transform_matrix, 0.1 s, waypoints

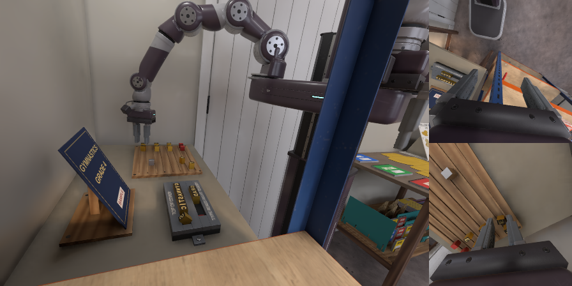R 435 -449 911, -1 1 -100, 75 -66 -1, 28. L 269 207 1111, 0 0 -100, 0 100 0, 94. Base. Camera 672 307 1166, -60 -74 -30, -79 60 11
right matrix: 0.659 0.752 -0.007 0.435 0.752 -0.659 0.007 -0.449 0.001 -0.010 -1.000 0.911; gripper: 0.028
left matrix: -1.000 0.000 0.003 0.269 0.000 1.000 0.002 0.207 -0.003 0.002 -1.000 1.111; gripper: 0.094
base: 0.000 0.000 0.000

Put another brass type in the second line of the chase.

right matrix: 0.659 0.752 -0.004 0.434 0.752 -0.659 0.002 -0.449 -0.001 -0.004 -1.000 0.888
left matrix: -1.000 0.000 -0.001 0.269 0.000 1.000 -0.001 0.207 0.001 -0.001 -1.000 1.111
